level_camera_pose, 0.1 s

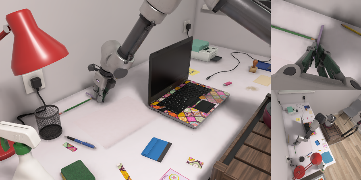R -158 538 918, -31 91 26, 65 0 76, 8. Camera 1315, 0 48 88, 100 -1 0
R460634480469591526565500576008

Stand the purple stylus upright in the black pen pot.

R459628478469591527570503572000
